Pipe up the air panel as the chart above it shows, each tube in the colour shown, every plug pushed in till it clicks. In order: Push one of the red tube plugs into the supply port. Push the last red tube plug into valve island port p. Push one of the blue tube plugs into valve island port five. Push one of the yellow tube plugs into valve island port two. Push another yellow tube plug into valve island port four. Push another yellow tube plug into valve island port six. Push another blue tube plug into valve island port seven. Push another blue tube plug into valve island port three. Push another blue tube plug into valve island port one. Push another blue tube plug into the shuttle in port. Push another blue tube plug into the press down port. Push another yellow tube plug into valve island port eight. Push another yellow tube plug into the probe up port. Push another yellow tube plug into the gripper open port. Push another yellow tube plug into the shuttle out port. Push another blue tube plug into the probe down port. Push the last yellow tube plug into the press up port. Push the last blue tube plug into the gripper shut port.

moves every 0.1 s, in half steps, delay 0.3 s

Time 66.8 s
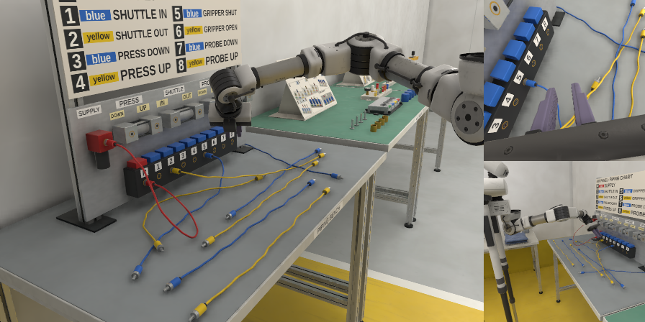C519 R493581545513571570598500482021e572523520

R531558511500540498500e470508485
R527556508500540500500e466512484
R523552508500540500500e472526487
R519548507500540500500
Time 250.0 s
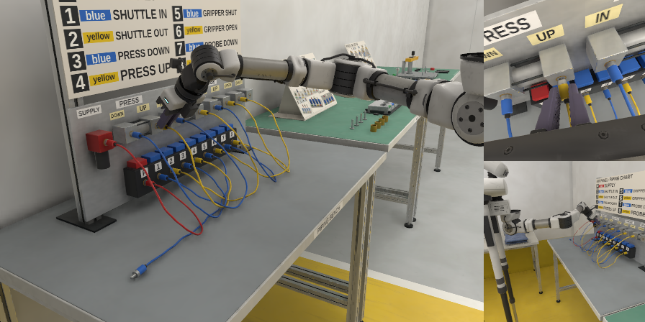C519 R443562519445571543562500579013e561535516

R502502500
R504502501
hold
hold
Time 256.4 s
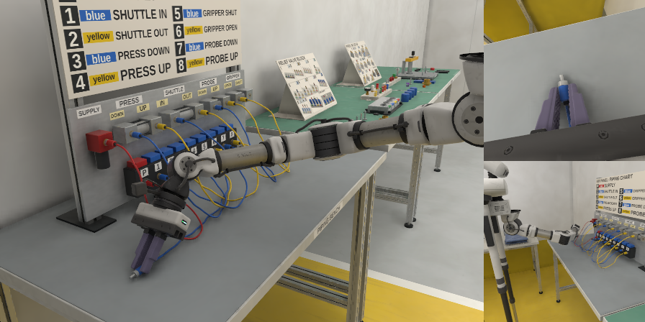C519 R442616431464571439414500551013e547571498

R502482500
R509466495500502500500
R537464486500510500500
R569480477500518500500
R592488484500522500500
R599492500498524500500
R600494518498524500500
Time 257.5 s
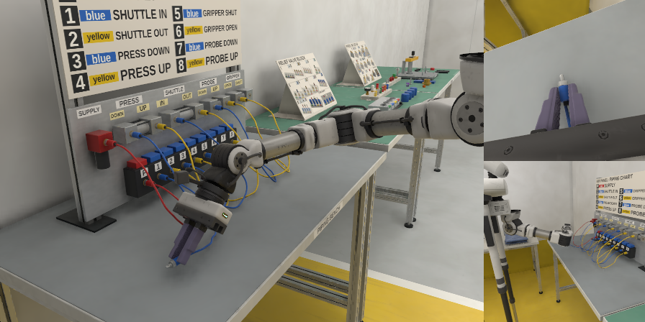C519 R466609430451570448427500568013e569565517

R578496567500528500500
R576494571500530498500
R573492575500530498500
R570492578500532498500
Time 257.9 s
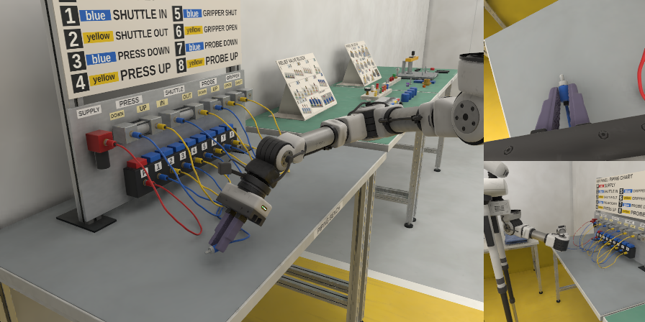C519 R484608442442570458441500581013e590567525

R568492582500532500500
R564488583500530500500
R561484587500530498500
R557478586500528498500
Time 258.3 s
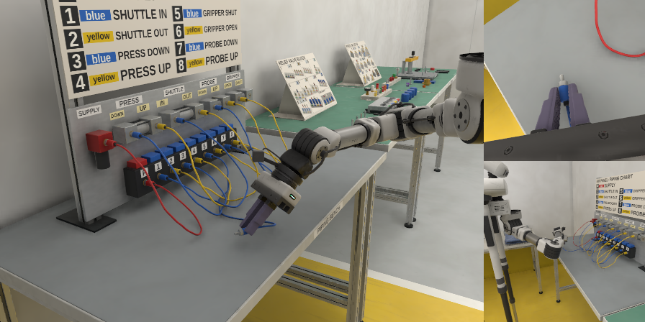C519 R501606459434570473462500593013e613569527

R553472586500528498500
R549464585500526498500
R547458585500526500500
R545452582502524500500e574456482
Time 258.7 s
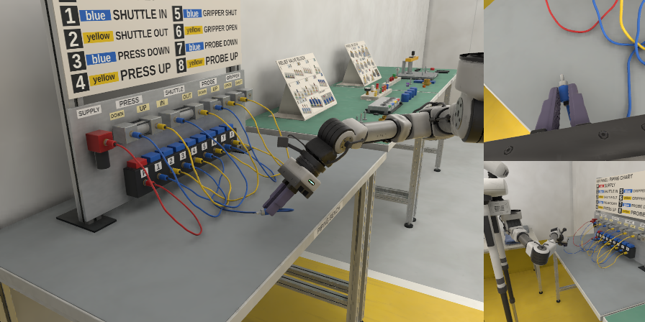C519 R511602474431571485479501598013e634566524

R544450580502524500500
R542448580500522500500
R542448582500522500500
R541448584500520500500
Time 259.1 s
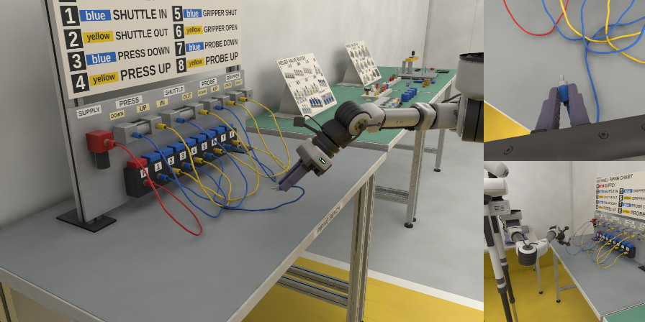C519 R521593491429571498497500600013e649558520

R542450582500520500500
R541450584500520500500
R539450583500520500500
R535450587500518500500
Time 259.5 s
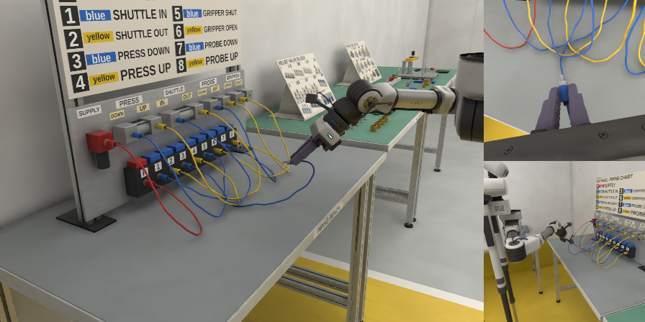C519 R529583508430571508512500599013e660552515

R533450586500518500500
R531450586500518498500
R528450588500516498500
R526454591502516500500
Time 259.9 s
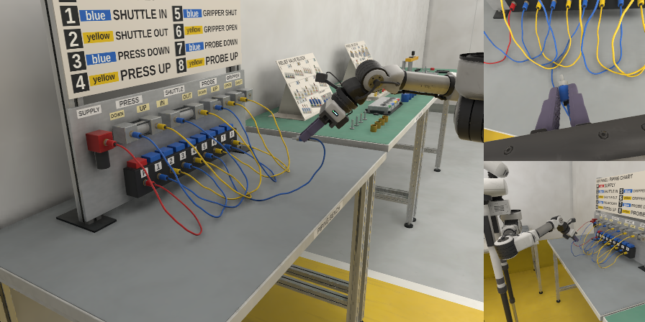C519 R537572525431571517525501597013e666546511

R523458593502516500500
R521464597500516500500
R516470600500514500500
R510482603500512500500
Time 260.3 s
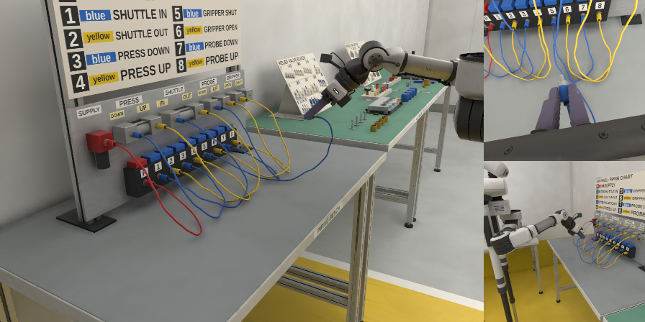C519 R543562545435571526537500593013e667541511

R502490602502512500500
R492498602502510500500
R483500603502508500500
R474502601500508500500
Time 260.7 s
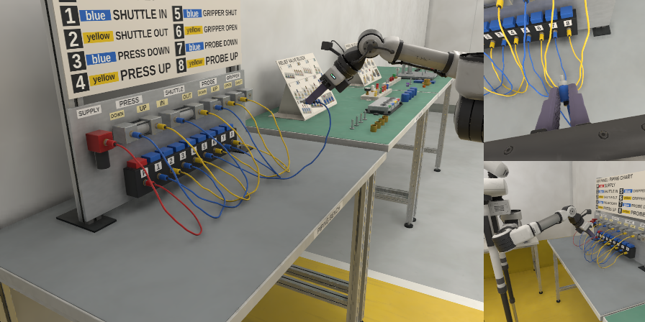C519 R545557563437571531544501590013e662539514

R464500598500508500500
R454502594502506500500
R447502589502506500500
R436510583
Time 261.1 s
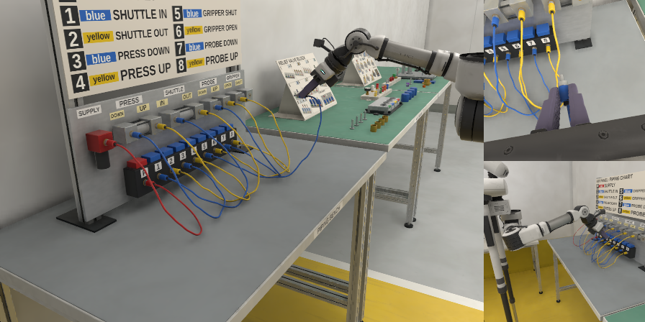C519 R541557584439571534550501587013e651538521

R429516574502504500500
R427526565502504500500
R428528559
R433524550
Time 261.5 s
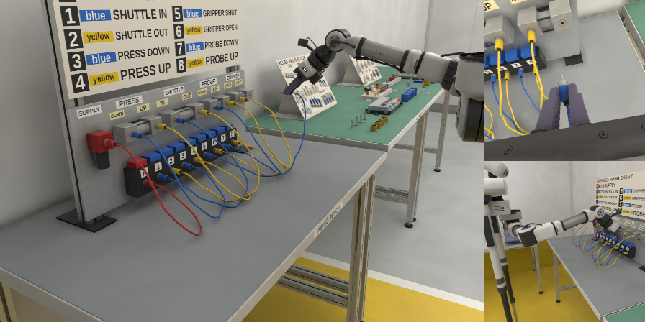C519 R530558602440571536552501585013e632538528

R443516539
R457508528
R467502519
R482498509
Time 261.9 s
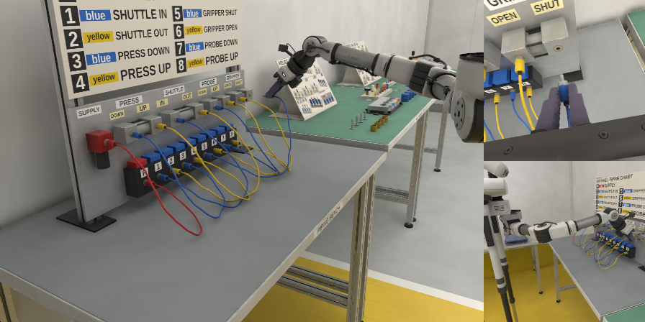C519 R516563613440571537553501585013e614539531

R491498503
hold
hold
hold
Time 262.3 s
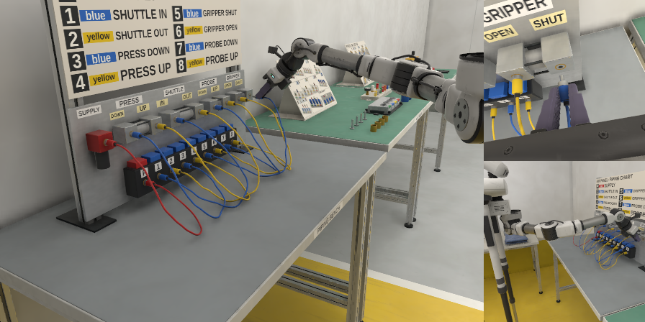C519 R511564616440571538554500584013e608538531

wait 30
R497498506
R492498509
R486498510500502500500
R484500510
R484500512
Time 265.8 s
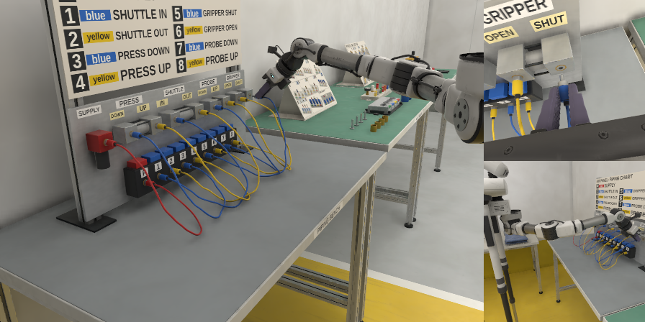C519 R510564617440571538553500585013e606538531

R484500512
R482500513
R482500513
R484500512
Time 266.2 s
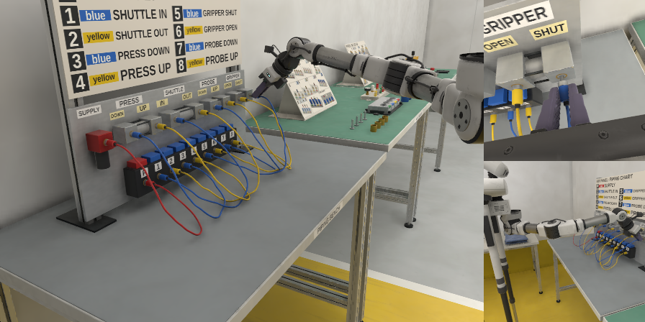C519 R507564619441571538554500584013e600538530

R491500507
R497500504
R504500501
R504500499
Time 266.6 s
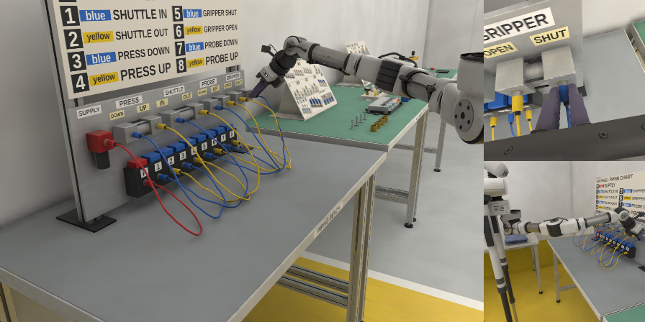C519 R506563620441572537554501584013e597537529

hold
hold
R502500498500500500515
R504500499500500500509
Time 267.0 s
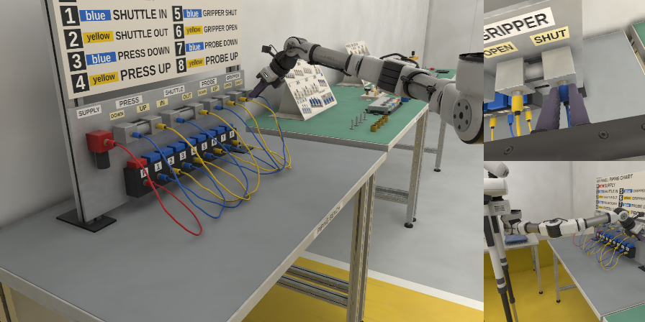C519 R506564620440571538554500584013e599537530

hold
hold
R500500500
hold
hold
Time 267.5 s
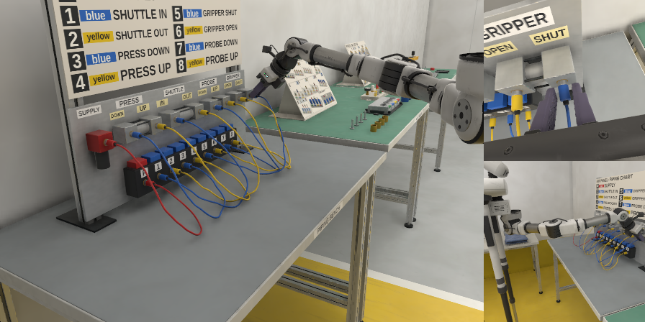C519 R506563619440571538554500584028e600538530

hold
hold
hold
R509488495500500500518
R520472487
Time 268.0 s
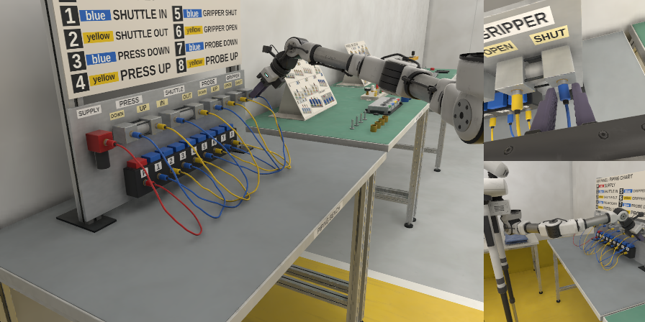C519 R506563620440571538554500584022e600537530

R538456478
R548448467
R559442461
R564442458
R566446458
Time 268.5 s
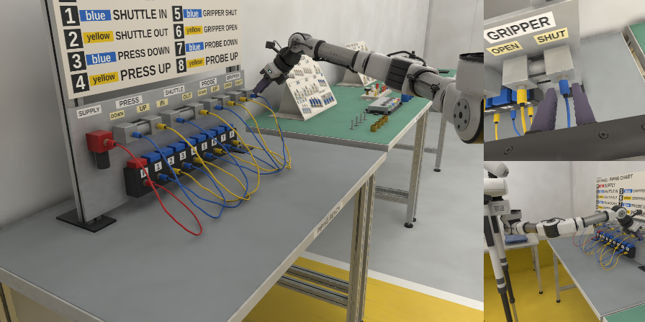C519 R511557616441571539554500584032e610534530

R561450461
R552458466
R543464471
R534472477
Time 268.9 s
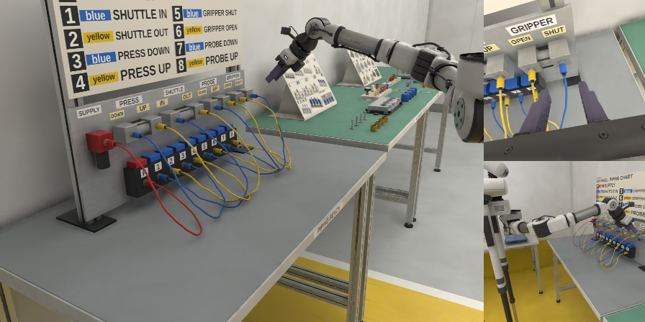C519 R524546608441570539555500584040e626530529

R525480484
R513490492
hold
hold
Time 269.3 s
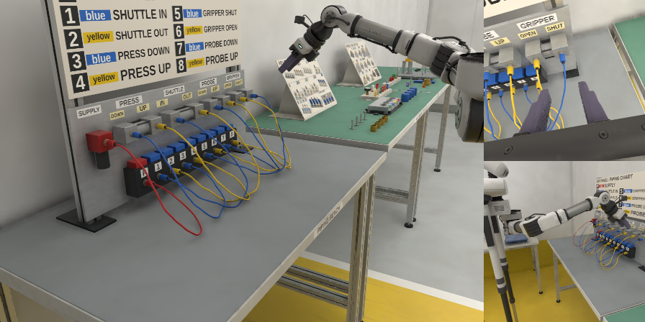C519 R533539602441571539554500584040e634527526

hold
hold
hold
hold
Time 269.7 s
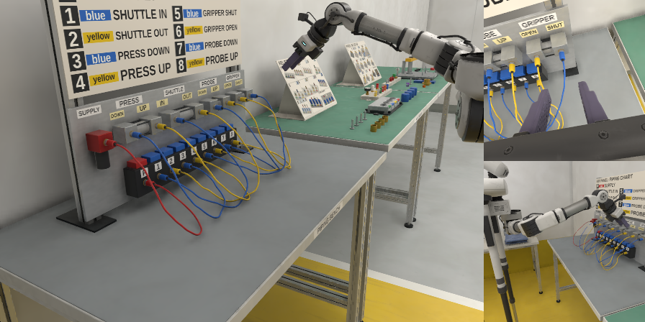C519 R534538602440571538554500584040e635527526

hold
hold
hold
hold
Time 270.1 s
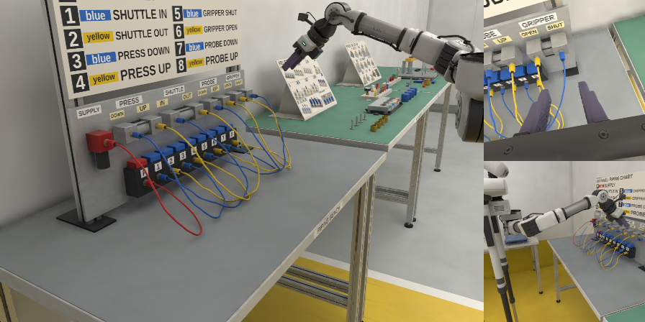C519 R534538602440571538554500584040e635527526

hold
hold
hold
hold
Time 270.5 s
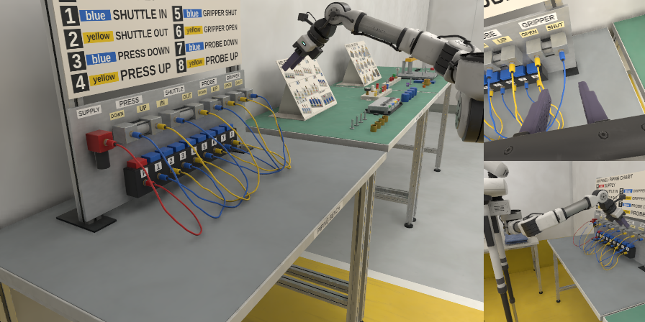C519 R534538602440571538554500584040e635527526

done
